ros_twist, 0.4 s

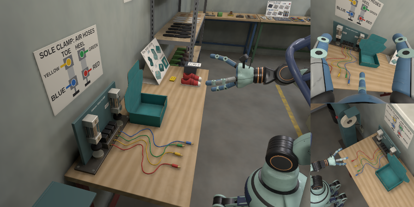R 308 -24 448, 98 -7 -20, -9 -99 -11, 142, tips 0 -82 147, 71 41 147, -71 41 147. Base. Camera 311 755 810, 24 -80 -55, -96 -29 1

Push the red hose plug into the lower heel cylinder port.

twist: {linear: {x: 0.079, y: -0.018, z: 0.061}, angular: {x: -0.06, y: 0.13, z: -0.05}}
gripper: {position: 0.138}
thumb: {thumb_x: 0.000, thumb_y: 0.011, thumb_z: 0.000}
index: {index_x: -0.010, index_y: -0.005, index_z: 0.000}
middle: {middle_x: 0.010, middle_y: -0.005, middle_z: 0.000}
cmd_vel: {linear: {x: 0.000, y: 0.000}, angular: {z: 0.000}}
